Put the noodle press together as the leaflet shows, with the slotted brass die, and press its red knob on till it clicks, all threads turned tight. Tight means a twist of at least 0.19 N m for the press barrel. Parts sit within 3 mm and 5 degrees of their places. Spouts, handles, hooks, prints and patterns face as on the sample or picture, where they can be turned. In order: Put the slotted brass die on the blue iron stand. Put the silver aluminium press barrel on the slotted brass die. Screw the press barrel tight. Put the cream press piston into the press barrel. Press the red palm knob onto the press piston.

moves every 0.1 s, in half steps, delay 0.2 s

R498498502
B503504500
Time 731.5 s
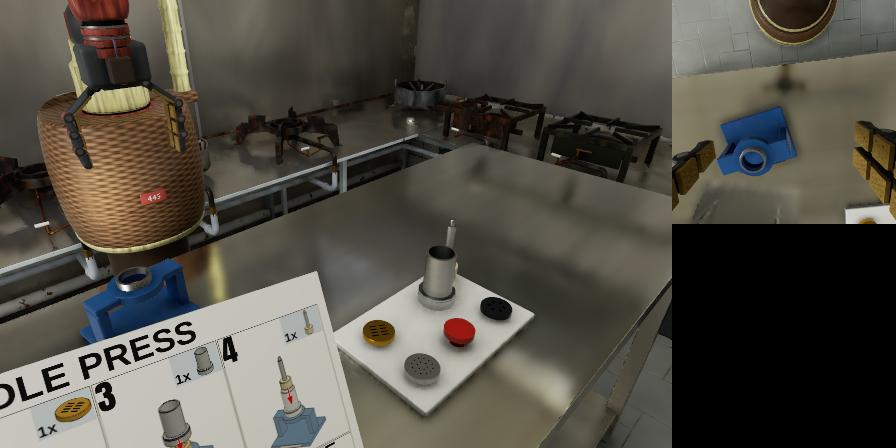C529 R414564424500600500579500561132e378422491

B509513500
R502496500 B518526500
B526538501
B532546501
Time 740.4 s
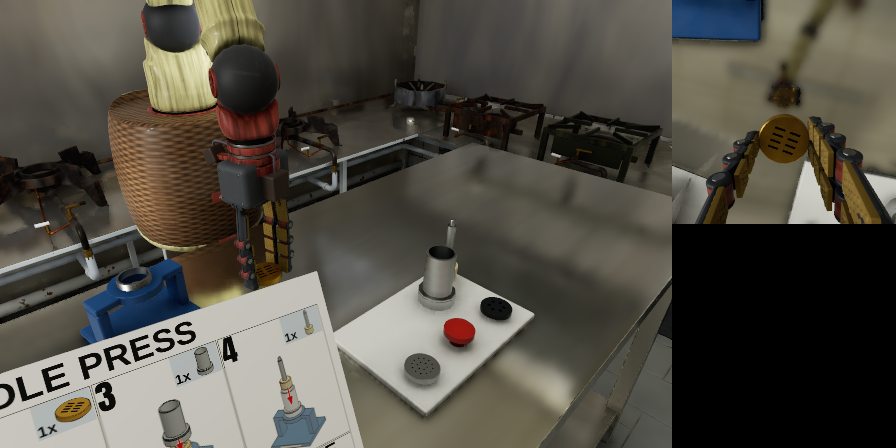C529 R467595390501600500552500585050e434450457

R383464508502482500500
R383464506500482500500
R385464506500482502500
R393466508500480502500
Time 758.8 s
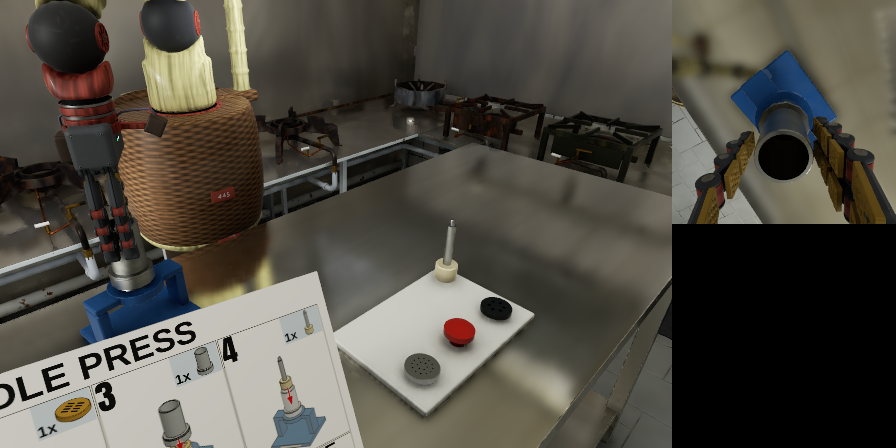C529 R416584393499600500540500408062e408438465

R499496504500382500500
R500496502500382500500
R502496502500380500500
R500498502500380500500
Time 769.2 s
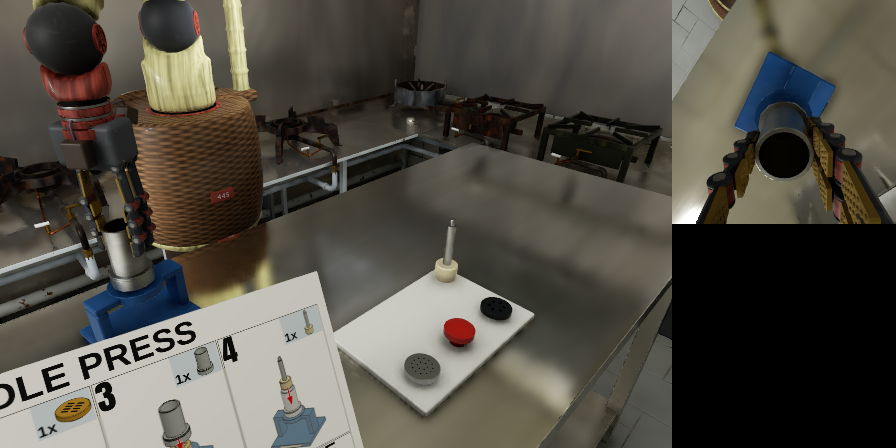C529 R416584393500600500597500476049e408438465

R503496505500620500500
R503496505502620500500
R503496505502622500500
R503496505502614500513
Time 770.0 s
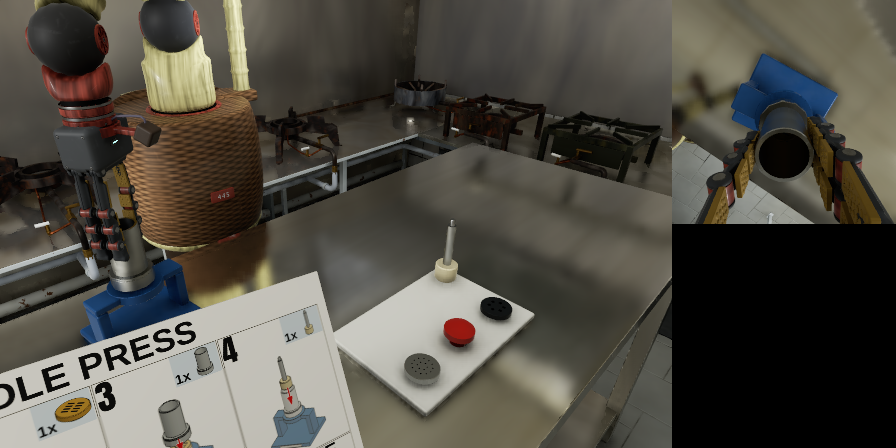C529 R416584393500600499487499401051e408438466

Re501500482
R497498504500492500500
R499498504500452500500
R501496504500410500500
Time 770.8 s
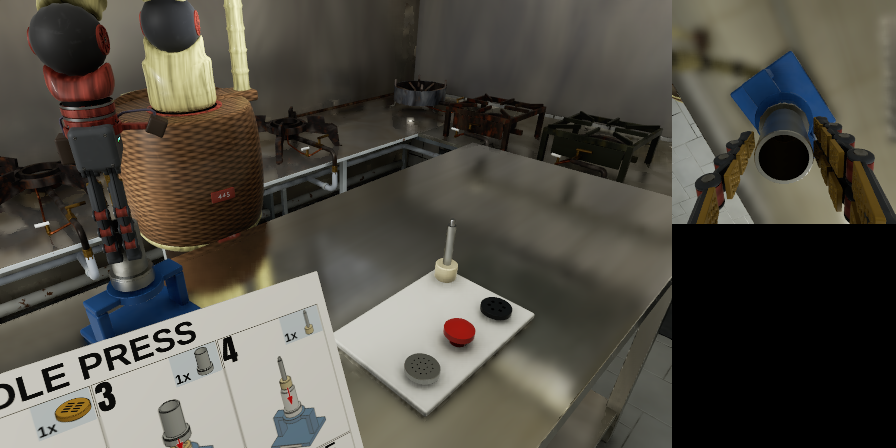C529 R417584393500600500546500411062e408438465

R500496502500380500500
R499496504500380500500
R499496504500382500500
R499496504500382500500
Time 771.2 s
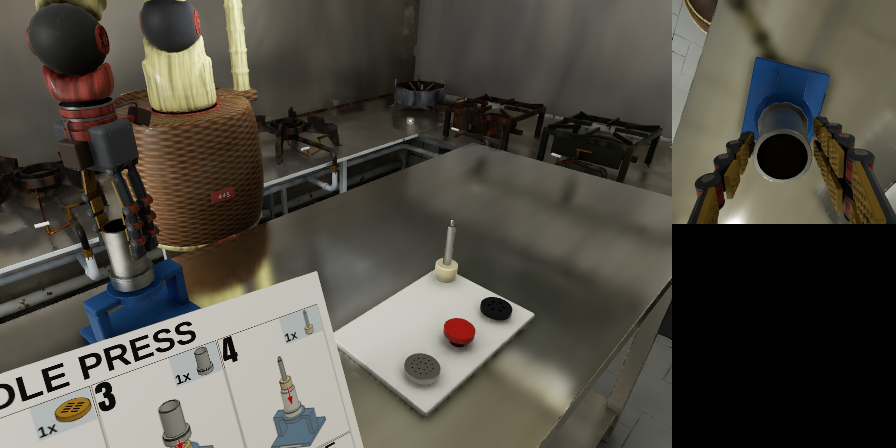C529 R417584393500600500597500474062e408438465

R502496502500382500500
R502496502500380500500
R502498502500380500500
R500498502500382500500
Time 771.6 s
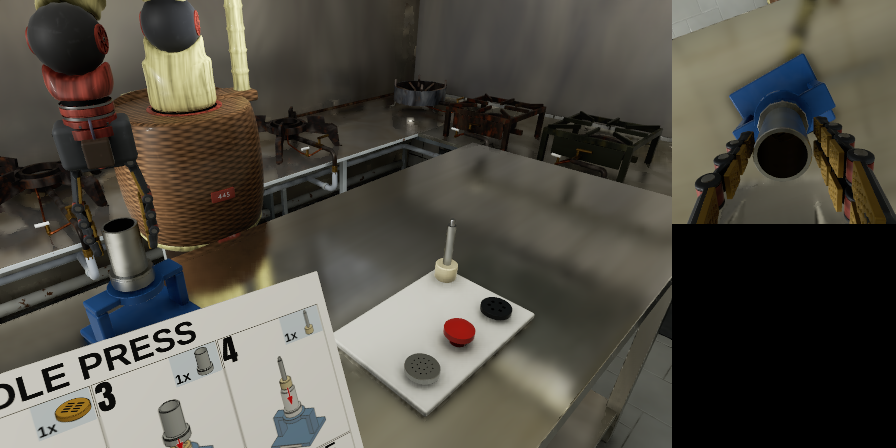C529 R417584393500600500584500554062e408438465

R499496504500382500500
R499496504500382500500
R501496504500380500500
R502496502500380500500
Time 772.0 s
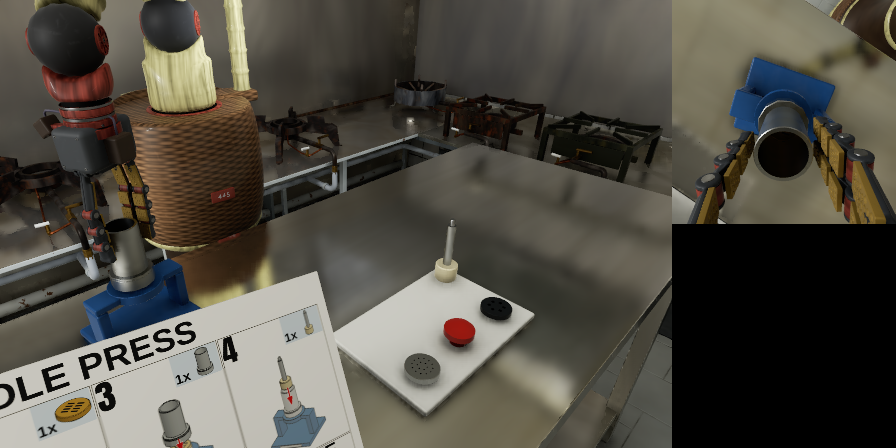C529 R416584393500600500516500599062e408438465

R502496502500382498500
R500496502500382498500
R499496504500382500500
R499496504500388500478
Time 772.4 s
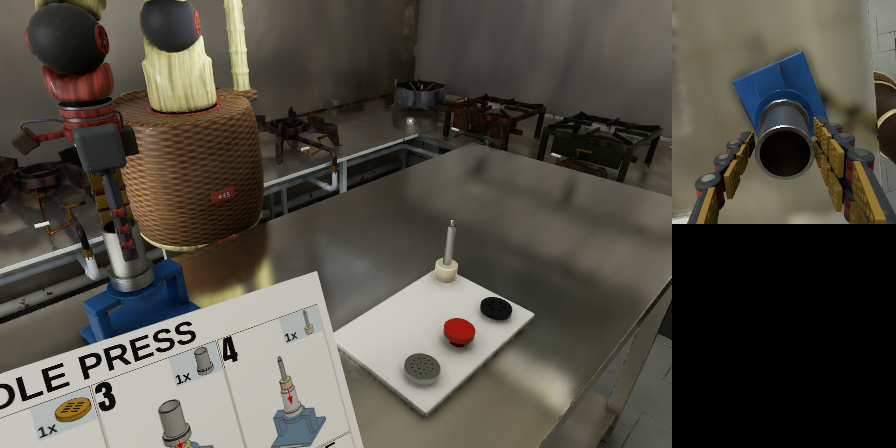C529 R417584393500600501438500578062e408438465

R501496504500424500500
R500496502500464500500
hold
hold
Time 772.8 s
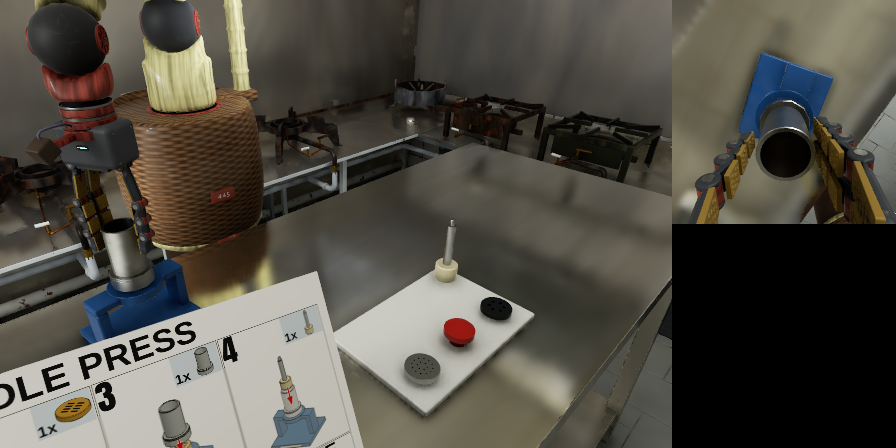C529 R417584393500600501403500525061e408438465

R501498504
hold
hold
hold
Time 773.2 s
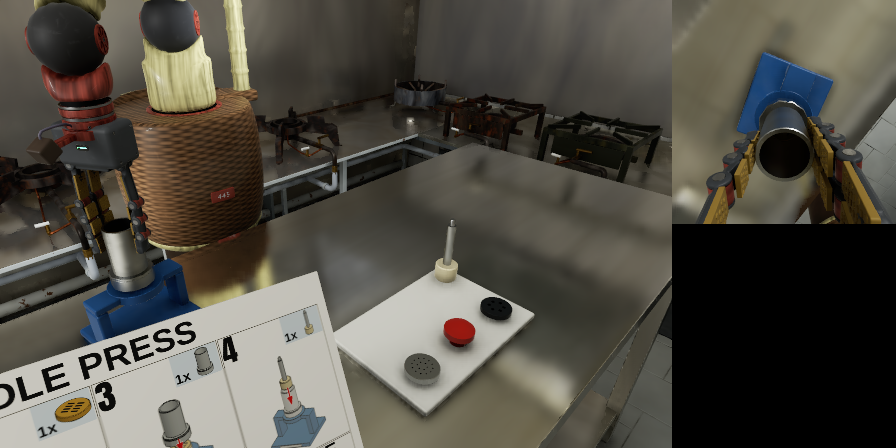C529 R416584393499600501403499523049e408438465

hold
R501498504498546500500
R501498504498592500500
R501498504500618500500
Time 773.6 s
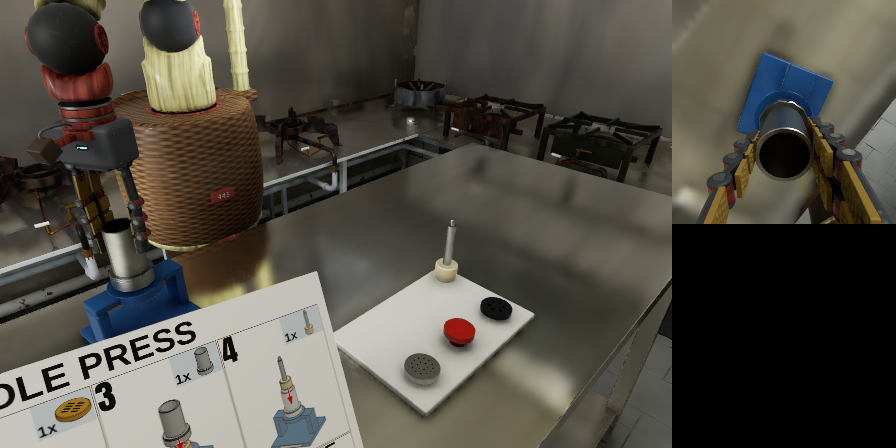C529 R416584393499600501403499525049e408438465

R501498504500620500500
R501498504500620500500
R501498504500620500500
R503498505498620500500
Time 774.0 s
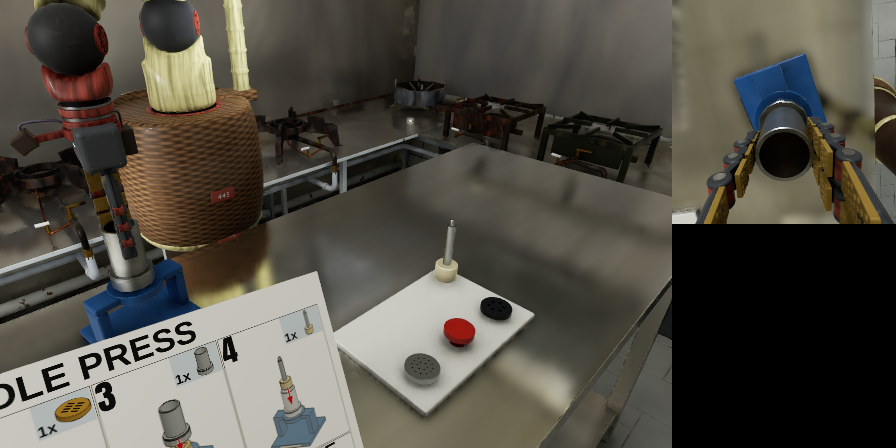C529 R416584393500600500450499587049e408438465

R503498505498620500500
R503498505498620500500
R503498505498622500500
R503498505498622500500
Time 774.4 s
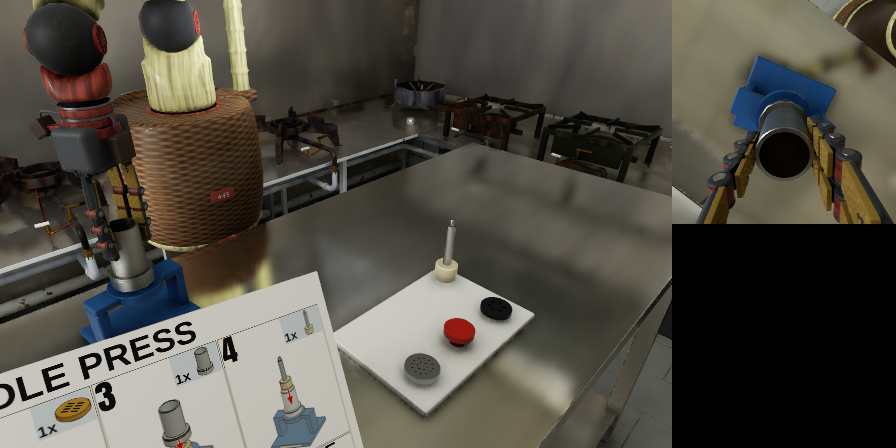C529 R416584393500600501531499595049e408438465

R503498505500620502500
R503498505500620502500
R503498505500620502500
R503498505498620502500
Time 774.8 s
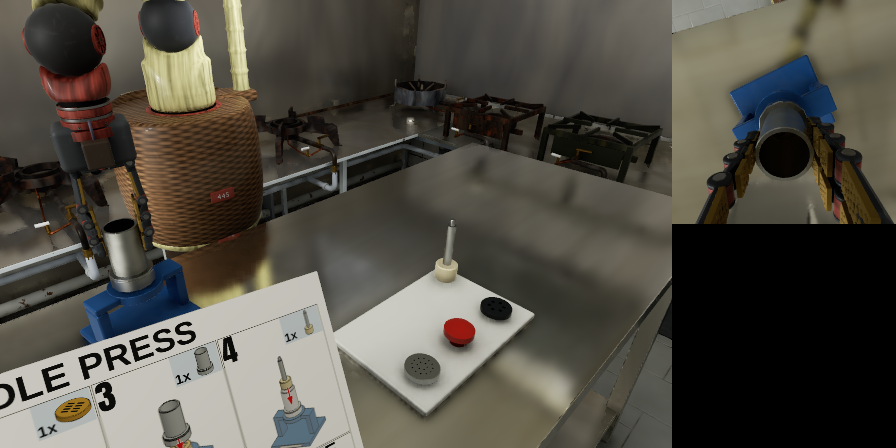C529 R416584393500600501591499541049e408438465

R503498505500620502500
R503498505500620502500
R503498505500620502500
R503498505500620502500
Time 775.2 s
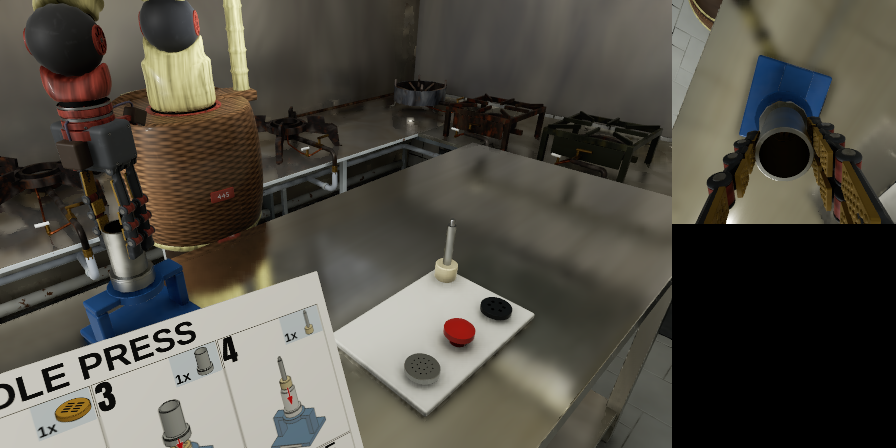C529 R416584393501600500592499460049e408438465

R503498505502620500500
R504498503502620500500
R504498503500620500500
R504496503500622500500
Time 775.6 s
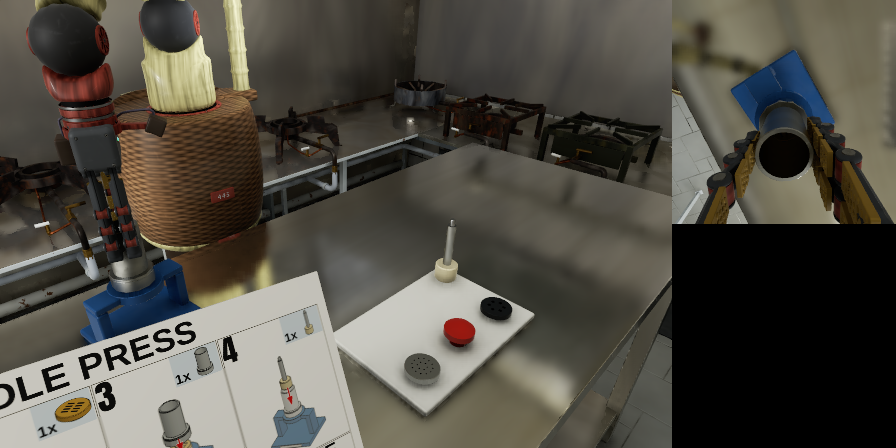C529 R416584393500600499532500405049e408438465

R504496503500618500500
R504496503500598500500
R504496503500572500500
R504496503500540498500
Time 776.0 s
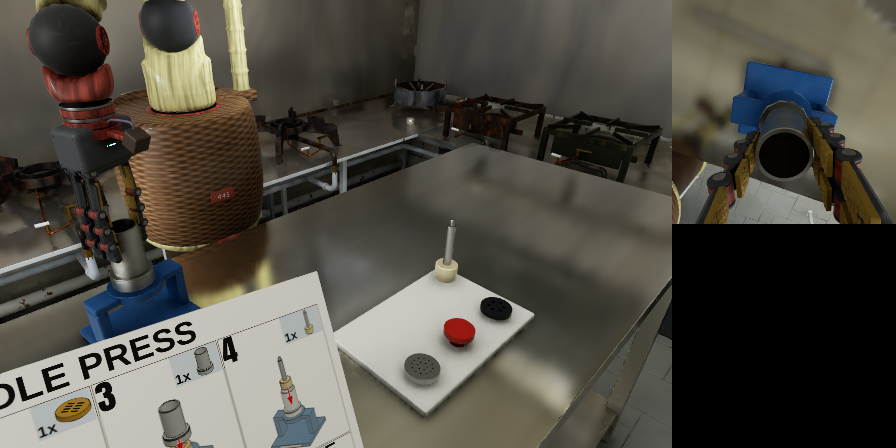C529 R416584393499600500452500412049e408438465

hold
hold
R504496503500512500500
R504496503500520500500
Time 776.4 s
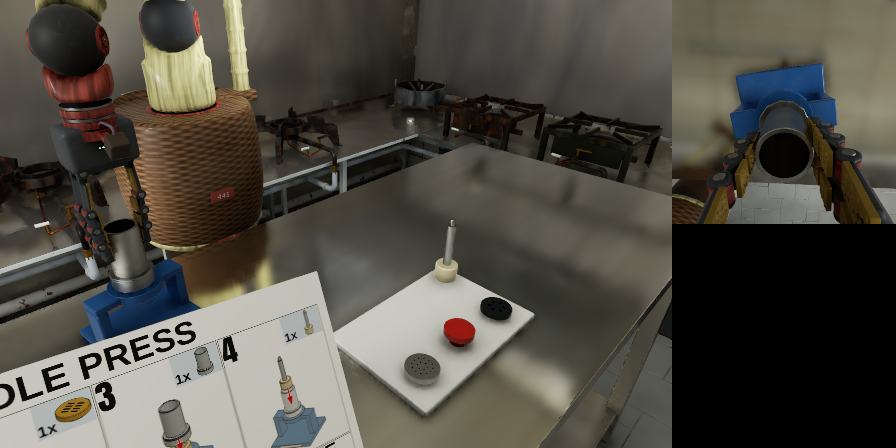C529 R416585393499600500432500426049e408439465

R504496503500516498500
hold
hold
R504496503498514498500
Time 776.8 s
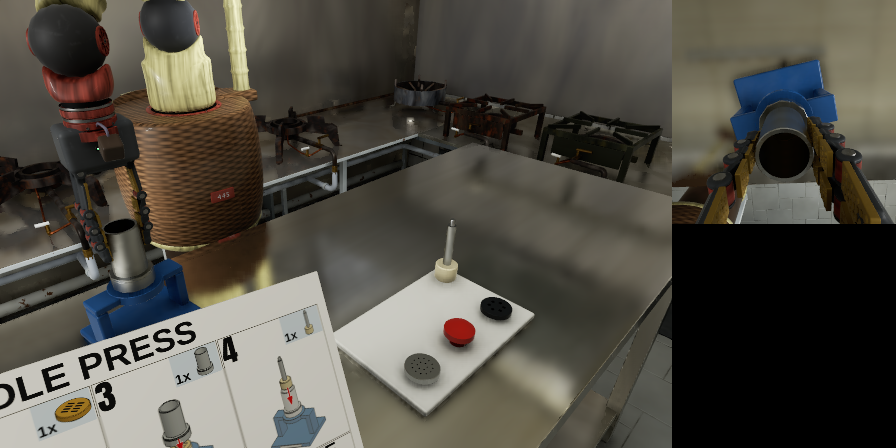C529 R416585393499600500426500433049e408439465

R504496503498526500500
R504496503500522500500
hold
hold
